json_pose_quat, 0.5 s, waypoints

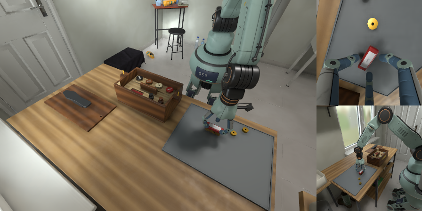R 450 169 62, 0 0 -100, 100 0 0, 54, tips 0 -35 147, 30 17 147, -30 17 147. Base. Camera 888 145 561, -59 -36 -72, -53 85 1
{"arm": {"position": [0.450, 0.169, 0.062], "rotation": [0.001, -0.705, -0.709, 0.000], "gripper": 0.054, "thumb": [0.000, -0.035, 0.147], "index": [0.030, 0.017, 0.147], "middle": [-0.030, 0.017, 0.147]}, "base": [0.000, 0.000, 0.000]}

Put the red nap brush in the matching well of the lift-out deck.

{"arm": {"position": [0.450, 0.169, 0.044], "rotation": [0.005, -0.705, -0.709, 0.006], "index": [0.029, 0.017, 0.147]}}
